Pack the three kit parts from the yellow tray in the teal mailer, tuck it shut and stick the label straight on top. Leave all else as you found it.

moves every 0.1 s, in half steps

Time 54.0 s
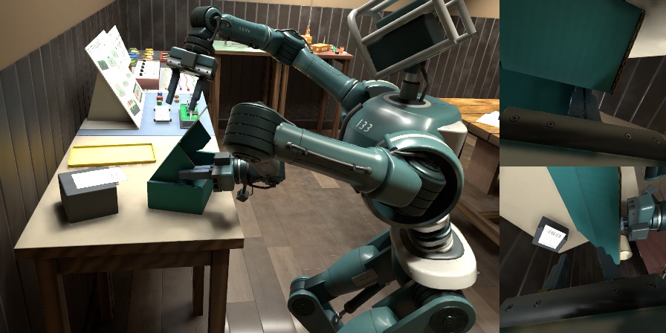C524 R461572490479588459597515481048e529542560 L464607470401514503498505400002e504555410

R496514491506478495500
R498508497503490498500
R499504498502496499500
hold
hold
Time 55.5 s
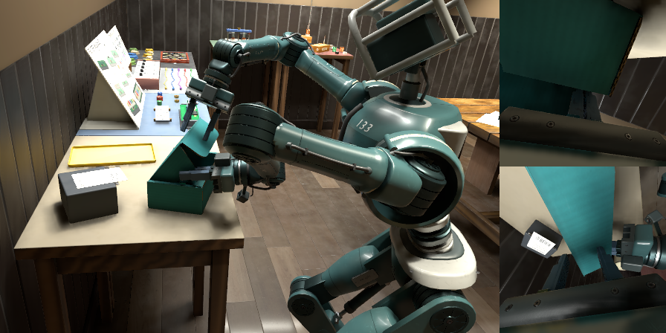C524 R469590488470587461595528488048e533545569 L464607470401515503498505400002e504555410

R474542504497500465500
R477532502497500462500
R481520501498500470500
R487518502499500478500
R491514501499500488500
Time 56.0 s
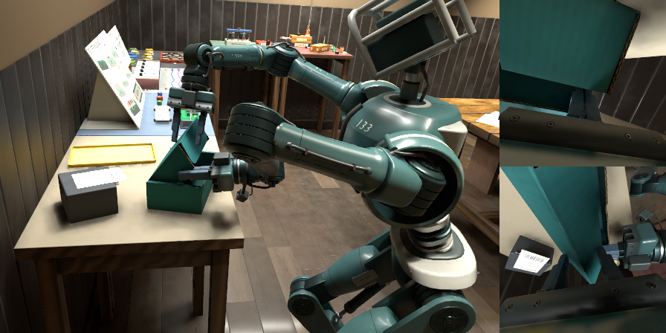C524 R465595489492591459599503487049e525552562 L464607470401515502498505400002e504555410

R496512501499500496497
R497508500499500498496
R500508500
R500508500502500499500
hold
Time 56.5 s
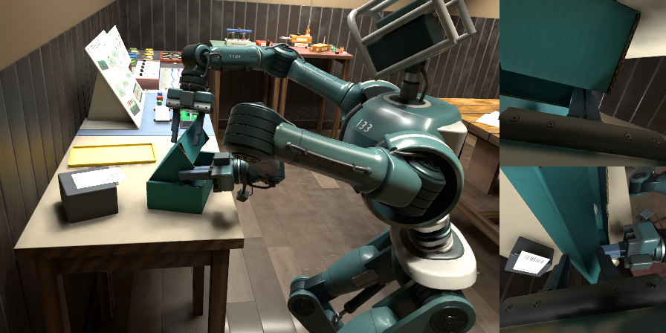C524 R464595489493591458599502487045e525552561 L464607470401515502498505400002e504555410

hold
L500496500501502502510
R500508500502500499503
hold
L500504500
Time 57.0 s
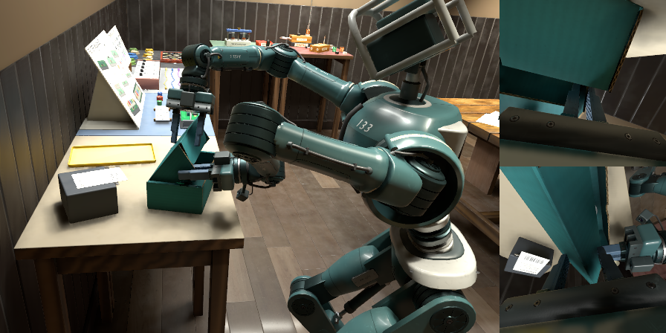C524 R465596489493591459599502487049e525552561 L464606470401515503498505400012e504554409

R497506500499500498497 L507502500
L520500500
R499504498500500500496 L539496499e503490518
L558494498e502486523
R500504500 L555484484495500496500e508476504
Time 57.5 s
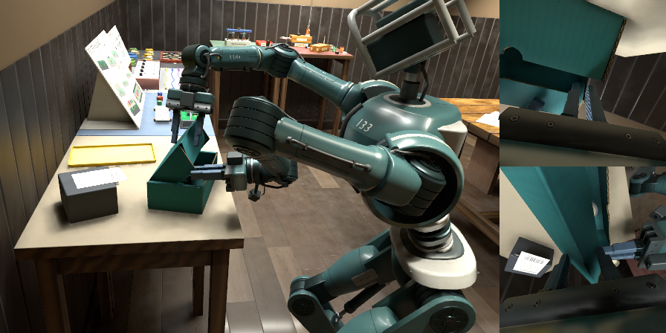C524 R464596489493591458599502487045e525552561 L473605470401515503497505400012e504553412

L535472460482498489500
R502506499501500502500 L511464440473498483500
R504512499501500509500 L496466436469500478500
R509518499504500519503 L482470441469502478500
R513526498504500529500e522486533 L475474449469502478500e548454430
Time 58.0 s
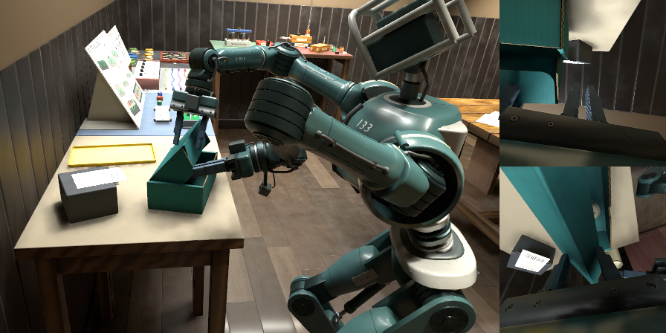C524 R466598489484590460598512487049e526552564 L474597455405531498496482402012e512541396

R516530498505500534500 L469480454469502478500e545462443
R517532500504500536497 L465484459469502478500e540470453
R514534499504500536500 L460488462469504478512e533480464
R514534499506500535500 L458490466469504478500e525482477
R513530498503500525500 L456494470469506478500e518486487
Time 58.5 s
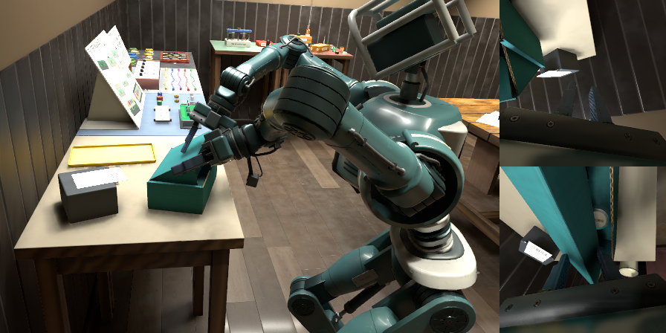C524 R470605488455582463589543488047e533547571 L464594445413548490487457411024e522534385

R513522498500500507500 L457498475470506480500e507494492
R514518499499500488508 L456500477470508480500e500502500
R512514499497500472500 L456502480470508480500e492508503
R509514499497500462500 L454504481469508478500e485516506
R504514499496500461497 L453506483467508479500e482516513
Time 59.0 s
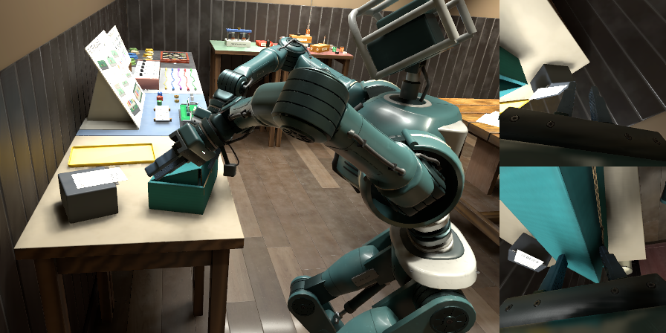C524 R473607488469587462595528487055e532549571 L453594440423560481471439426024e521534385

R507518500496500461500 L453508483469508481500
R509518499496498461500 L453508483469510481500
R507518500495498459500 L451508481469510481500
R504520499495500459500 L449510481469510481500e475520523
R502518499497500465500 L445510478468510484500e472528523
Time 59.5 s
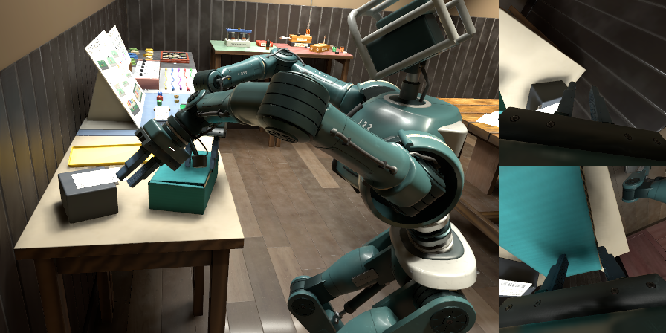C524 R474611488499591458599495487053e526556567 L440596435432566469454428448024e517537391

R502514499497500472500 L440512475468512484500
R502510499497500482500 L442510475472512486500
R502508499 L452508478479510488500
R502496499 L465508483486506495500e487518509
R502474499 L484504492494502499500e493514500
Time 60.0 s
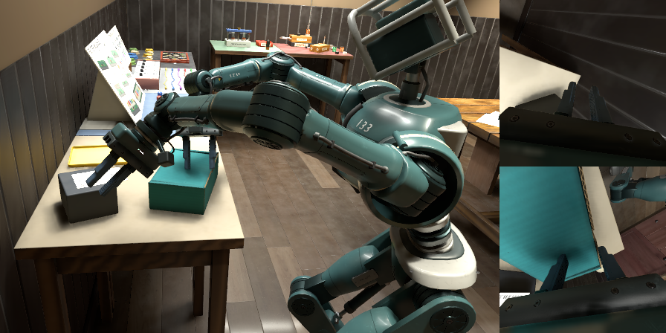C524 R474611488508590456598485487053e524559564 L428599429436566461443425466024e511543396

R499454518500500500460 L496500498
R493448555500500503460 L502496499500500500500
R489460590498500507460 L501498502
R485476608497500510460e540496562
R484488613498500511500
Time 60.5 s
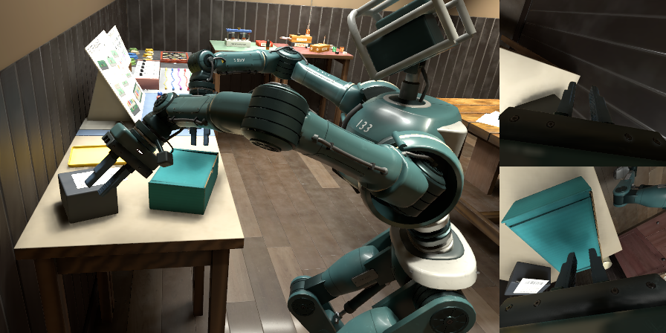C524 R472601506503589455599490487018e530556573 L428599429436566461443425466024e511543396

R484492613498500511500 L500500500
R485490615498500511500
R485490615499500508500
R487492601499500508500
R491496579500500507500
